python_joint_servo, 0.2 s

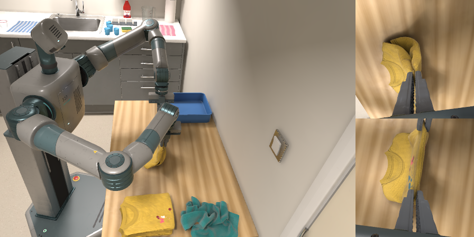R joints 90 24 -86 101 -80 78 -30, 561 10 926, -9 29 -95, 96 28 -1, 6. L joints 120 45 -125 125 -78 51 -3, 514 161 925, 8 -30 -95, 96 28 -1, 5. Torso joints 631. Base. Camera 704 -914 1798, -7 79 -61, 98 16 8
right.servo_j([1.579, 0.425, -1.506, 1.769, -1.392, 1.368, -0.522])
right.gripper.move(0.006)
left.servo_j([2.095, 0.790, -2.175, 2.178, -1.358, 0.888, -0.060])
left.gripper.move(0.005)
torso.move(0.631)
base.move(0.000, 0.000, 0.000)

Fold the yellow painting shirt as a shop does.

right.servo_j([1.546, 0.393, -1.521, 1.680, -1.422, 1.353, -0.584])
right.gripper.move(0.005)
left.servo_j([2.038, 0.783, -2.185, 2.105, -1.379, 0.870, -0.117])
left.gripper.move(0.003)
